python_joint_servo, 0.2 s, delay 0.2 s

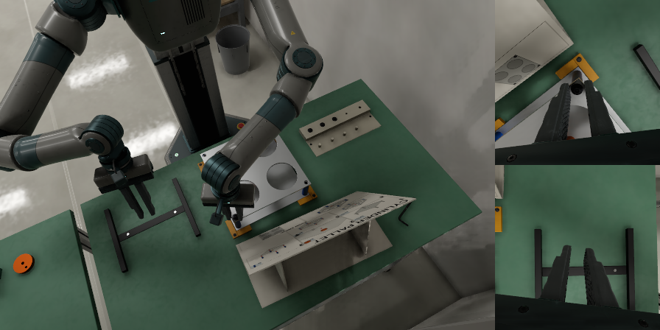R joints 55 55 -52 126 -121 100 67, 570 -318 178, 34 -5 -94, -15 -99 0, 20. L joints 77 -2 -85 63 -104 89 35, 662 -105 102, 0 0 -100, -50 -86 0, 22. Torso joints 800. Base. Camera 1015 -162 1013, -46 15 -87, 44 90 -7
right.servo_j([0.964, 0.957, -0.913, 2.198, -2.109, 1.753, 1.168])
right.gripper.move(0.020)
left.servo_j([1.351, -0.042, -1.479, 1.107, -1.818, 1.558, 0.613])
left.gripper.move(0.022)
torso.move(0.800)
base.move(0.000, 0.000, 0.000)

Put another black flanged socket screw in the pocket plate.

right.servo_j([0.966, 0.955, -0.914, 2.199, -2.110, 1.756, 1.170])
left.servo_j([1.361, 0.114, -1.460, 1.346, -1.792, 1.603, 0.721])
